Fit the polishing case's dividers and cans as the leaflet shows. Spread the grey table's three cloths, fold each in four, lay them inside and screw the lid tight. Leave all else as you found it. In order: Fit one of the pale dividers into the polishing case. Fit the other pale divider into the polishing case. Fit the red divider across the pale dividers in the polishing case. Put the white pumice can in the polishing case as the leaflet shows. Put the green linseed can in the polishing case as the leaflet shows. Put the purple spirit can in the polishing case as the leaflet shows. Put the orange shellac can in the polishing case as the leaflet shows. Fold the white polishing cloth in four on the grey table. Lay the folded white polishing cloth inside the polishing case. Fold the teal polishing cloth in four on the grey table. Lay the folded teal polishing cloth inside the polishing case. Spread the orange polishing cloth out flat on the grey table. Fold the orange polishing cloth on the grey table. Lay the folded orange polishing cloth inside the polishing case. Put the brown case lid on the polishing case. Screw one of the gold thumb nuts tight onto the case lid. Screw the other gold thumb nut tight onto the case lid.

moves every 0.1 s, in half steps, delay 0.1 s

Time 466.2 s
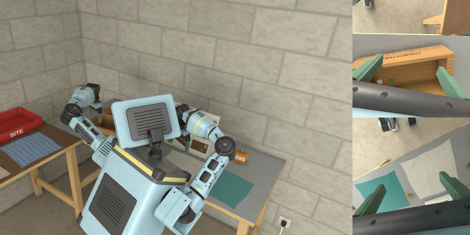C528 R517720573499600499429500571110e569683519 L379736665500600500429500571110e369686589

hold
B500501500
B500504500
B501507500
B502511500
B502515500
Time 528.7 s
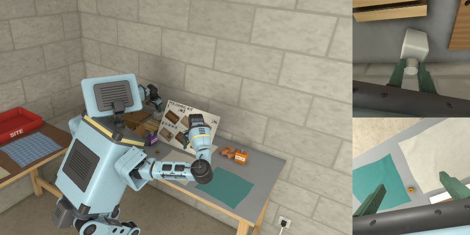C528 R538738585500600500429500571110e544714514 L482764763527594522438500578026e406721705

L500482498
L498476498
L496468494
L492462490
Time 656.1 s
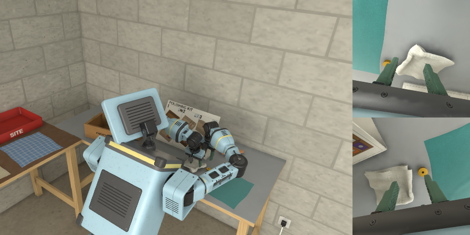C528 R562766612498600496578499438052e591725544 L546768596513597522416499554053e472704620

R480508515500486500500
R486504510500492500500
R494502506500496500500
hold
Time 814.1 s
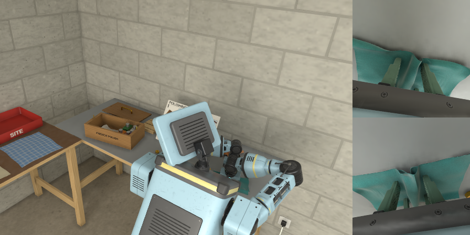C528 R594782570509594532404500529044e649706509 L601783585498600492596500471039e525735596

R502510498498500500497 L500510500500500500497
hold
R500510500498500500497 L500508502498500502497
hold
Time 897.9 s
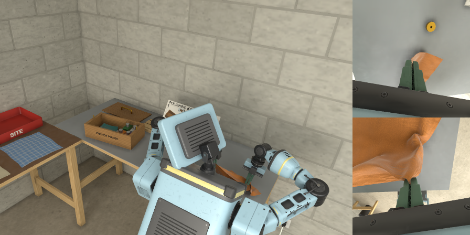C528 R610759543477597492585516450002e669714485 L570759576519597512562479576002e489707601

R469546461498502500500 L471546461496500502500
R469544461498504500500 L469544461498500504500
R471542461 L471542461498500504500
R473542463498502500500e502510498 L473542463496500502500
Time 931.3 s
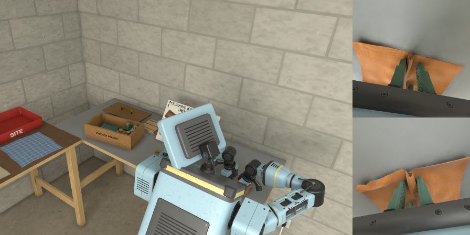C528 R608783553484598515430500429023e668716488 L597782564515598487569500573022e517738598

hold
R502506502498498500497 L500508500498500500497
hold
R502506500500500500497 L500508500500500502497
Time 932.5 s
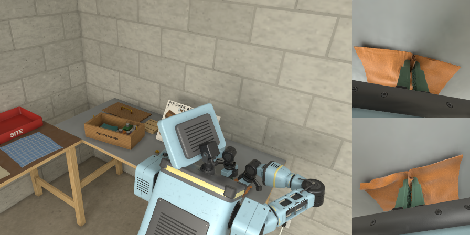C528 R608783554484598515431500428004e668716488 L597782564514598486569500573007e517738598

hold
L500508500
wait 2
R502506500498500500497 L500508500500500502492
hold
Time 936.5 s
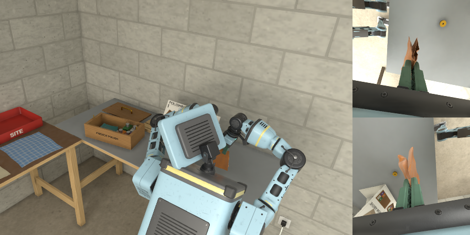C528 R578719561482598511445500417003e643686504 L565719570517598489554500584004e491700598

hold
hold
B500502500
B500504500
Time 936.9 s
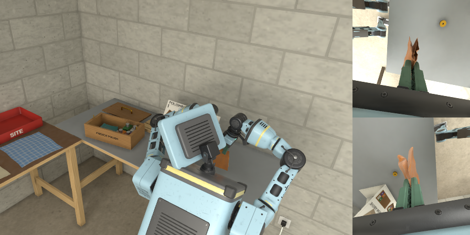C528 R578719561482598511445500417003e643686504 L565719570517598489554500584004e490700599

B501506500
B501507500
B501509501
B501511501
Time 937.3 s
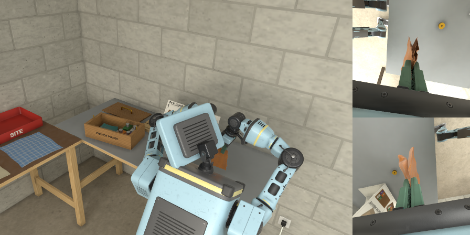C528 R575719564482598511445500417003e640686506 L562719572517598489554500584004e488700600

R498500500 B501513501
B501515500
B501516500
B502518501
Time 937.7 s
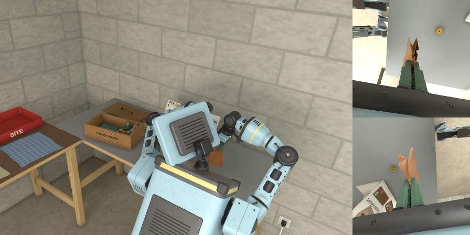C528 R570719567482598511445500417003e635686510 L557719576517598489554500584004e483700604

B502519501
B502521501
B502523501
B502525501
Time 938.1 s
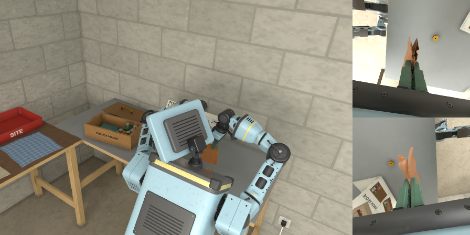C528 R563719573482598511445500416003e627686516 L549719581517598489554500584004e475700610

B502526501
B502527501
B502528501
B503529501
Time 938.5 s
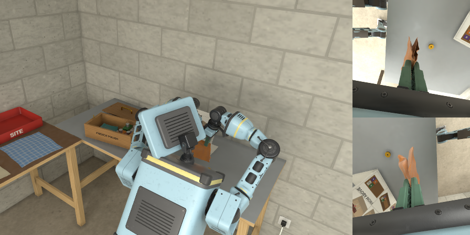C528 R553719580482598511445500416003e618686524 L539719589517598490554500584004e465700617

B503531501
B503532502
B503534502
B503535501
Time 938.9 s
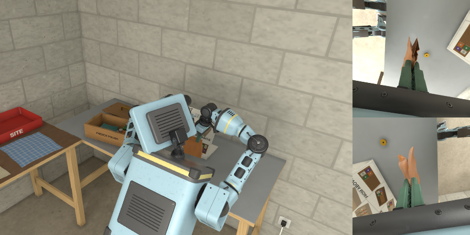C528 R541719589482598511446500416003e606686533 L528719597517598490553500585004e453700625

B503535501
B503536502
B503537502
B503538501
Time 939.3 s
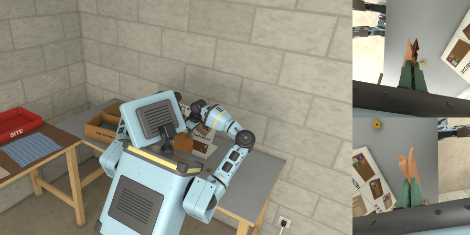C528 R527719599482598511446500416003e593686543 L514719607517598490553500585004e439700634

B503538501
B503539502
B504539502
B504539502
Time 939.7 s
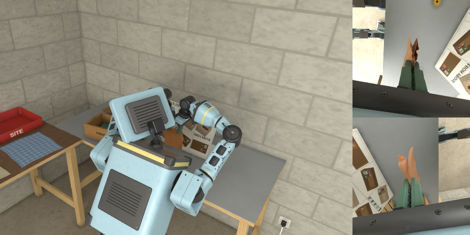C528 R513719609482598511447500415003e579686554 L500719617517598490552500585004e425700644

B503540502
B503540501
B504540501
B504541502
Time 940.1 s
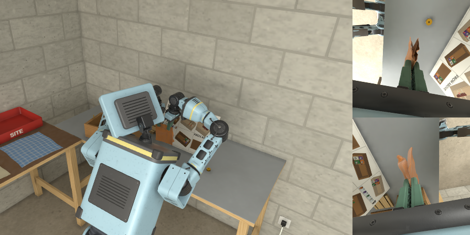C528 R498719620482598511447500415003e564686565 L485719628517598490552500585004e409700655

B503540502
B503540502
B503540502
B504540502
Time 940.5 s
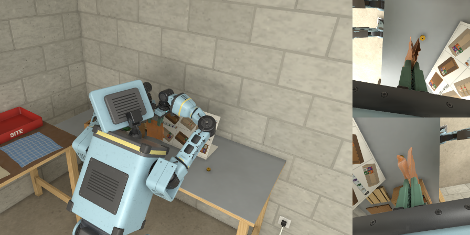C528 R481719632482598511448500415003e549686576 L468719640517598490551500586004e394700665

B504539501
B503538501
B503537501
B503537502
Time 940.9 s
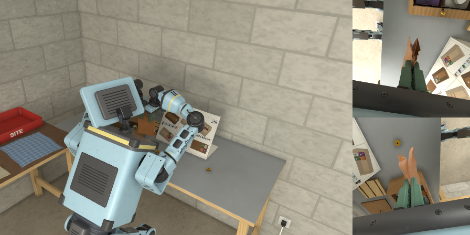C528 R468719641482598511448500415003e535686586 L455719648517598490551500586004e380700674

B503537502
B503536502
B503535501
B503534501
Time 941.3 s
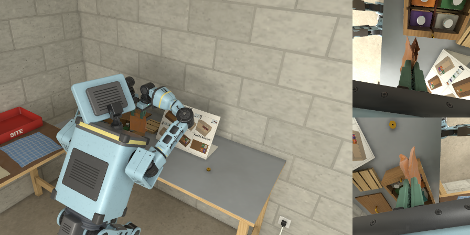C528 R455719650482598511448500414003e522686596 L441719658517598490551500586004e366700683

B503533501
B503532502
B503531502
B503529501
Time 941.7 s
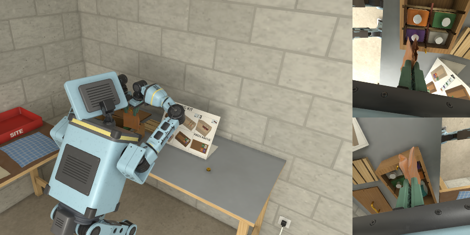C528 R443719659482598510449500414003e510686604 L429719666517598490550500586004e353700691

B502528501
B502527501
B502525501
B502523501
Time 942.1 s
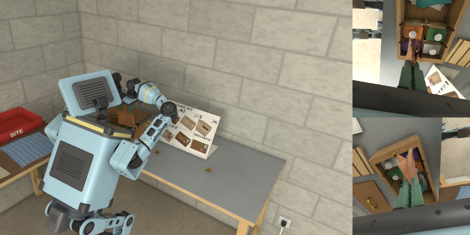C528 R432719665482598510449500414003e500686611 L419719673517598490550500587004e343700698

B502522501
B502521501
B502519501
B502517501
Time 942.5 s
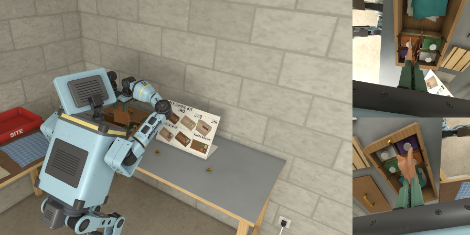C528 R424719671482598510449500414003e492686617 L410719679517598490550500587004e335700703

B501515500
B501514500
B501512500
B501510501
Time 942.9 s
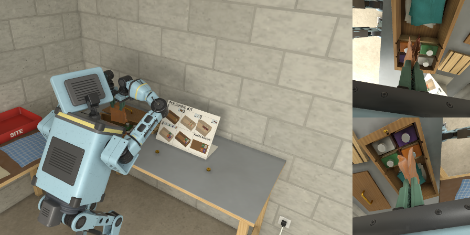C528 R419719674482598510449500414003e487686621 L406719682517598490550500587004e330700706

B501508501
B501507500
B500505500
hold
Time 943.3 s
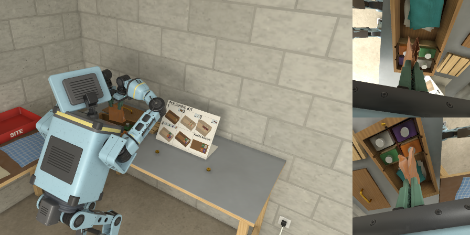C528 R417719676482598510449500414003e484686622 L403719684517598490550500587004e327700708

hold
hold
hold
hold
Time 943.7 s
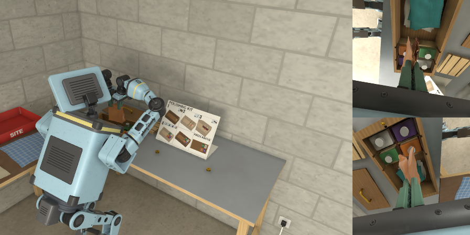C528 R417719676482598510449500414003e484686622 L403719683517598490550500587004e327700708

hold
hold
hold
hold
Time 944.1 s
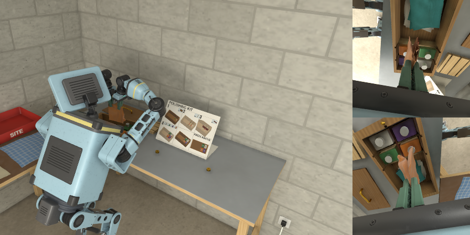C528 R417719676482598510449500414003e484686622 L403719683517598490550500587004e327700708

hold
hold
hold
hold
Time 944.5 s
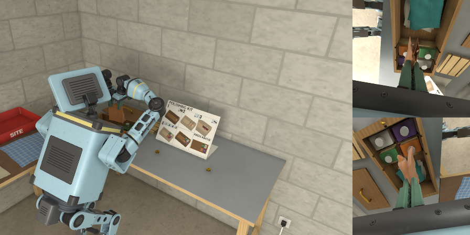C528 R417719676482598510449500414003e484686622 L403719684517598490550500587004e327700708

hold
hold
hold
hold
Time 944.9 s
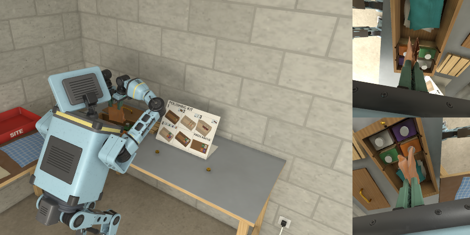C528 R417719676482598510449500414003e484686622 L403719684517598490550500587004e327700708

R496502508 L494502508
R490504518500498500500 L488504516500498500500
R479506531500496500500 L479506527500496500500
R471508541500494500500 L471510539500494500500
R465510553500492500500 L461512549500492498500
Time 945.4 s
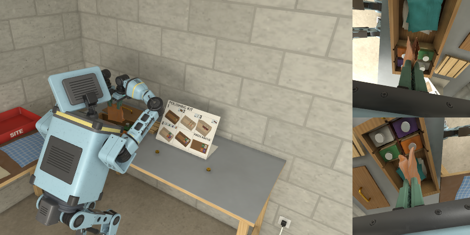C528 R412721682481598510452499412003e479687627 L399721689518598491547500588004e322703709

R460512561500490500500 L457514555500492498500e442510496
R458514563500490500500 L454514559500492500500e440500490
R458514561502492500500 L456514557500492500500e448508493
R464518555502494500500 L461518551500492500500e458520497
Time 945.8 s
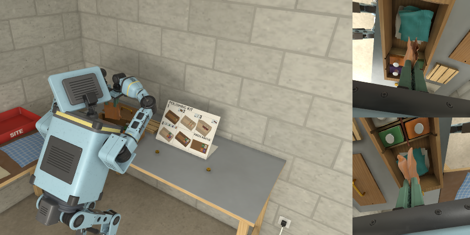C528 R405723694481598508458499409003e466690637 L390723700519598491543500591004e310705708

R469524549500494500500 L467526545500492500500e464522497
R477534539500494500500 L477536535e468522497
R485542528 L485544528500498500500
R494550518 L492550518
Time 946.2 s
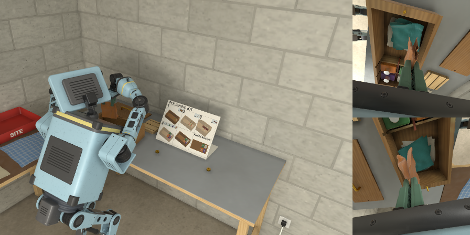C528 R398729704481598507462499408003e457695642 L384730709520598492539500592004e303710707

R498554512e504520508 L496552512
R498548510 L498548510
R500538508 L498538508
R500526504 L500526504
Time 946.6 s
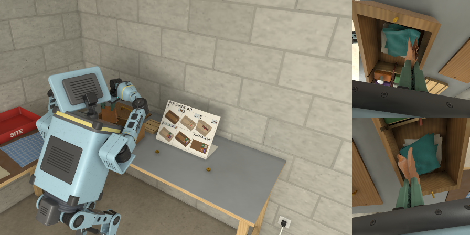C528 R397740707480598507461499408003e458699644 L383741712520598492539500592004e300716708

R500514502 L500514502
L500506500
R500502500 L500502500
hold
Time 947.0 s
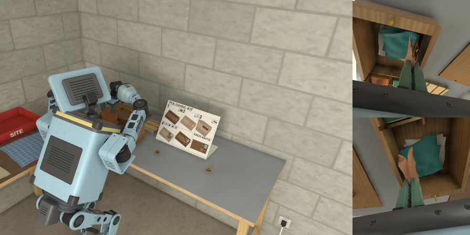C528 R397743707480598508461499408003e458700644 L383744713520598492539500592004e300717708

R500500500
hold
hold
hold
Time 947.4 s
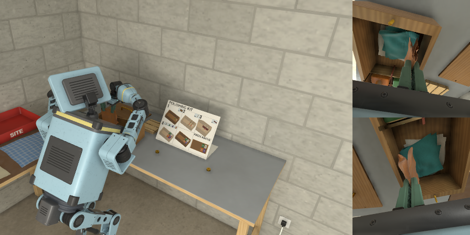C528 R397743707480598508461499408003e458700644 L383744713520598492539500592004e300717708

hold
R498502496502500500500 L498502498502500500500
R496508494504500500500 L496506494504498500500
R496512488506500502500 L494510488506498502500
R492518484508498502500 L492516484508500502500
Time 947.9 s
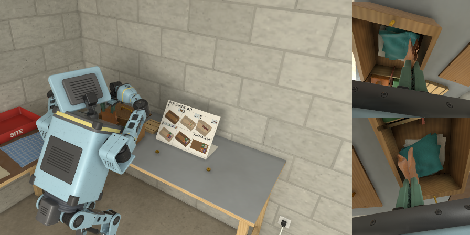C528 R397744706480598510461501408003e461701644 L382744712520598494538498592004e299717707

R492522482512498502500 L493518480512500502500
R489526476512500502500 L491522476512500502500
R489526474512500504500e528496489 L489522474512500502500
R489528474510498502500 L489524474510498502500
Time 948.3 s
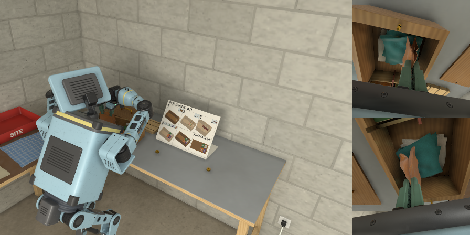C528 R395749701479596518462509408003e467701641 L381749707518598502538491592004e296718706

R489526474508498502500 L489524474508498502500
R489526474506500502500 L489524474506500502500
R489526474 L489522474
R489526472502500500500 L489524472502500500500e486500494
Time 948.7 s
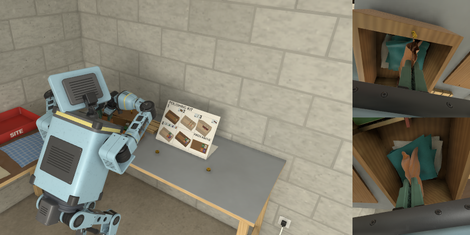C528 R392756695477594523462513409003e470701640 L378755700516598508538486591004e294719706

R489526474 L489526474
R491526474502500500500 L491524474502500500500
R491528476 L491526476
R491528478 L491528476
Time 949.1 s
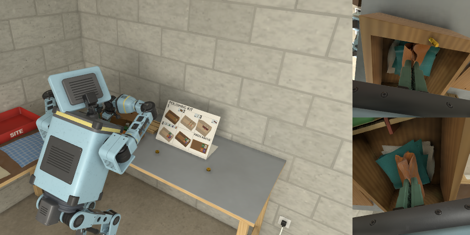C528 R390761689477594525462515409003e471702640 L375760695516598510538485591004e292720705

R491526478 L493526478
R493524480498498500500e500500500 L493524480498500502500
R494522482 L494522484
R494516486 L494518488
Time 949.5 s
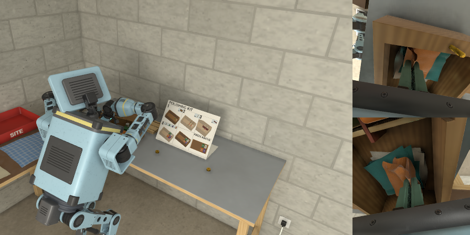C528 R388767685477594524462514408003e471703641 L374765690516598509538486591004e291722705

R496510492 L496510492
R498506496 L498504496
L500502498
hold
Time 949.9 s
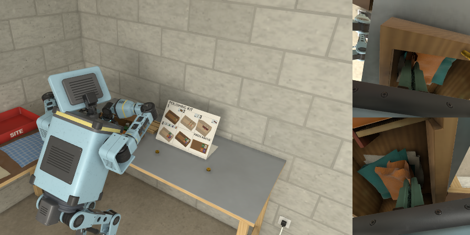C528 R387769683477594524462514408003e471703641 L373767689516598508538486591004e290723704

hold
hold
R500492502500500502500 L500492502
R502484506 L502484504
R504472508498500502500 L504472508498498502500
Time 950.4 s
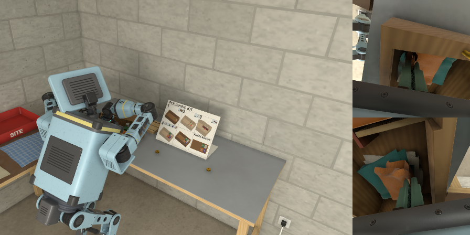C528 R387768683476594524462513408003e472703640 L373766689516598509538486591004e291722704

R504462512 L504460512
R506452516498500502500 L506450516498500504500
R507444522496500504500 L507442520496500504500
R511442526496500504500e500486494 L509442526496500504500e518470502
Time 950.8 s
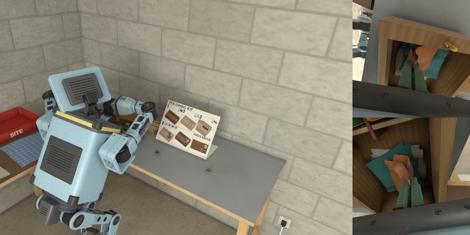C528 R389757687474594522462511408003e472701639 L374755692513599506538489592004e294718705

R511444530498500504500e498484494 L511442532498500504500
R513446536498500504500 L513446536498500504500
R513454540498500504500 L515454540498500504500
R515468544498500504500 L515466544498500504500
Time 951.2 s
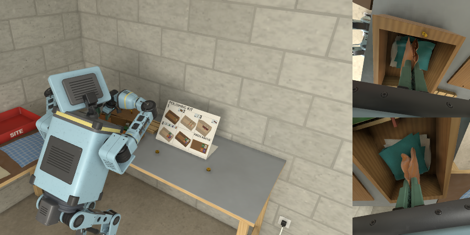C528 R392745695471594520462507408003e471699639 L377743700510599504538492592004e299713706

R517480546498500504500 L515478546498498504500
R515494544500500506500 L515494544500498504500
R513508540 L515506540500500504500
R511516530500500502500 L511514530
